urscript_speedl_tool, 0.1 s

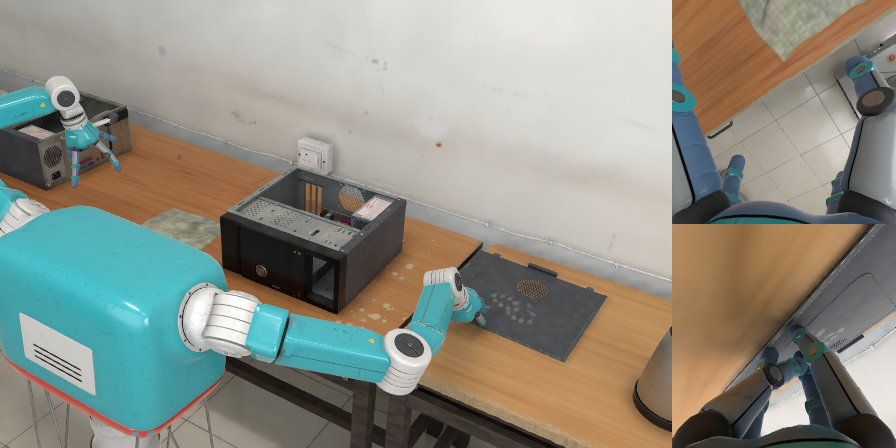R 365 1117 1426, 49 76 43, 55 -65 51, 0, tips 0 19 113, 15 0 130, 0 23 130, -17 0 131. L -588 897 1737, 20 97 16, 92 -12 -37, 124, tips 0 69 123, 96 0 108, 0 -69 123, -90 0 114. Camera 1137, 2 52 85, 100 -3 0

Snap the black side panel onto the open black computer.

speedl(in_tool([0.007, -0.098, -0.070, 0.00, 0.00, 0.00]), a=5) # right
rq_move(255) # right
set_thumb([0.000, 0.000, 0.000]) # right
set_index([0.000, 0.000, 0.000]) # right
set_middle([0.000, 0.000, 0.000]) # right
set_ring([0.000, 0.000, 0.000]) # right
speedl(in_tool([0.000, 0.000, 0.000, 0.00, 0.00, 0.00]), a=5) # left
rq_move(4) # left
set_thumb([0.000, 0.000, 0.000]) # left
set_index([0.000, 0.000, 0.000]) # left
set_middle([0.000, 0.000, 0.000]) # left
set_ring([0.000, 0.000, 0.000]) # left
